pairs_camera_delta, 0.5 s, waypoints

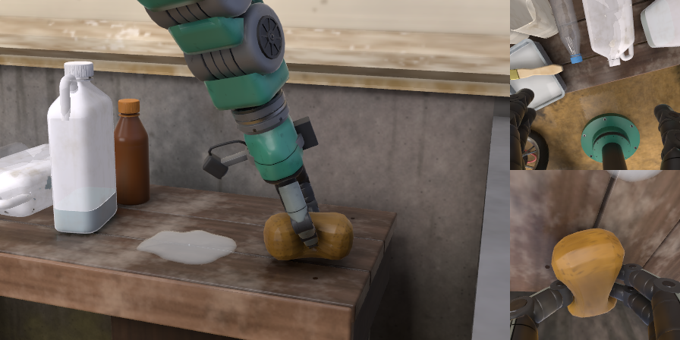R 62 69 844, 35 83 44, -7 -44 89, 20, tips 0 -19 142, 12 18 144, -12 17 144. L -429 -164 895, -1 96 27, 80 17 -57, 126, tips 0 75 145, 12 -74 147, -12 -74 147. Camera 855, 1 -96 -27

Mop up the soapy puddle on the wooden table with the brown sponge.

R: position x=-46 y=-25 z=-4 rotation rx=-0.1 ry=-14.7 rz=-4.1 grip=-7 thumb thumb_x=+0 thumb_y=+0 thumb_z=+2 index index_x=+0 index_y=-2 index_z=+2 middle middle_x=+0 middle_y=-2 middle_z=+2 | L: position x=+0 y=+0 z=+0
